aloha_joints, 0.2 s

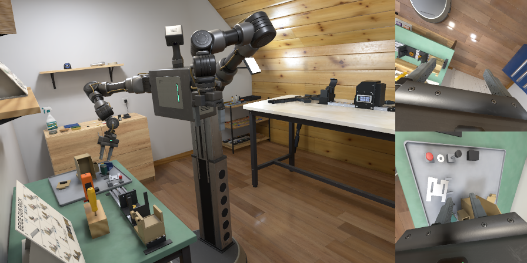R joints 90 53 -125 133 -50 -46 -117, 423 -314 996, 42 4 -91, 91 5 42, 39. L joints -4 123 9 119 -75 30 128, 354 513 1282, 0 0 -100, 0 100 0, 110. Torso joints 899. Base. Camera 1020 1196 1527, -64 -72 -27, -73 68 -9
[-0.076, 2.155, 0.155, 2.085, -1.308, 0.529, 2.226, 1.00, 1.567, 0.928, -2.187, 2.324, -0.874, -0.810, -2.034, 0.35, 0.899, 0.000, 0.000, 0.000]

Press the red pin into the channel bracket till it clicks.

[-0.077, 2.155, 0.156, 2.086, -1.307, 0.529, 2.228, 1.00, 1.552, 0.920, -2.194, 2.348, -0.876, -0.857, -1.974, 0.26, 0.899, 0.000, 0.000, -0.001]
